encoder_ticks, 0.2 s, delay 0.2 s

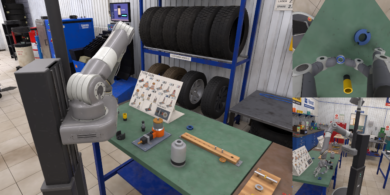R joints -62 60 33 103 -66 40 42, 80 527 32, 0 0 -100, 22 98 0, 19, tips 0 -24 159, 30 101 174, 0 19 160, -30 97 176. Torso joints 920. Base. Camera 229 -784 752, 8 91 -40, 100 -9 -2
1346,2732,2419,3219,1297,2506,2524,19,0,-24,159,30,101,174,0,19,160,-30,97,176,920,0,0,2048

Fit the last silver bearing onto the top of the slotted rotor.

1418,2657,2445,3287,1323,2515,2473,5,0,-19,156,30,107,170,0,11,157,-30,97,176,920,0,0,2048
